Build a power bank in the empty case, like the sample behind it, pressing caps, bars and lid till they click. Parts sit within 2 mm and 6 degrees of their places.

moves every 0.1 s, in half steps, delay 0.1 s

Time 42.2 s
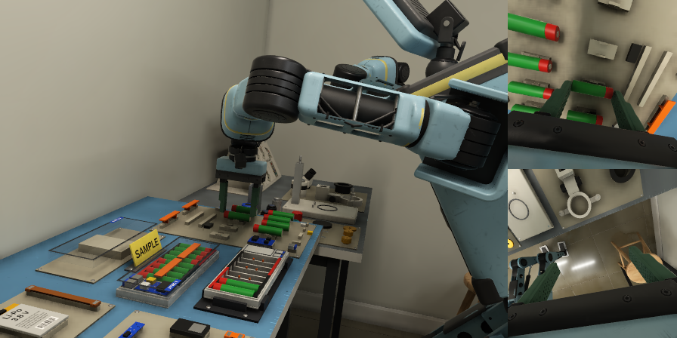C512 R618545662500600500538500593110e569504604 L498588524500600500403500524064e512512451

L500496500
L499484498
L500468491
L503454463
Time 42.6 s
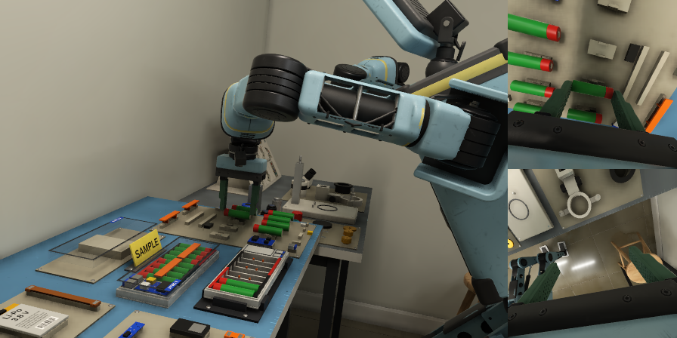C512 R618545662500600500538500593110e569504604 L498585523500600500403500524064e512511451

L504448432
L505462405
L507482391e527492395
L509494386e535496394
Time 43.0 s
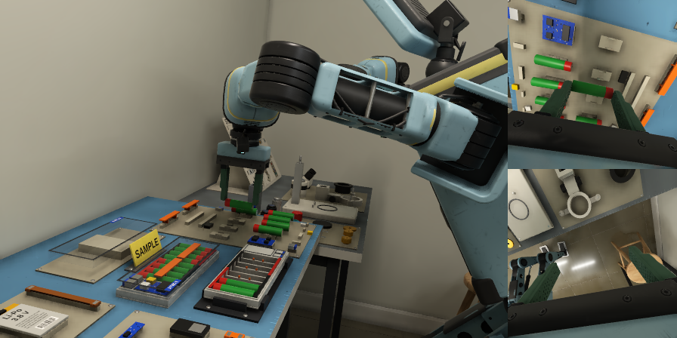C512 R618545662500600500538500593110e569504604 L499577507500600500403500524064e515507436

L509498386
L509500386
L507500385
L507500385
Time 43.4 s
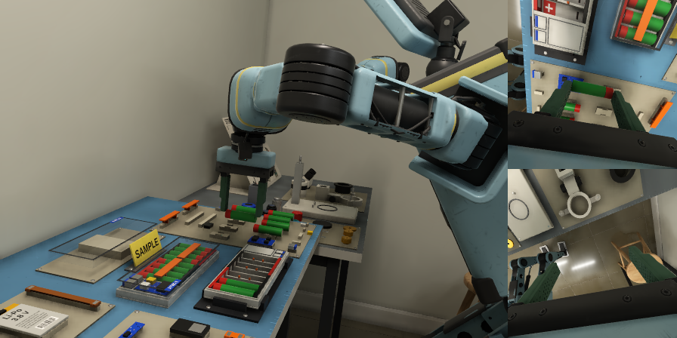C512 R618545662500600500538500593110e569504604 L502576481500600500403500525064e524509412

L508500387
L509500386
L508500388
L507500396
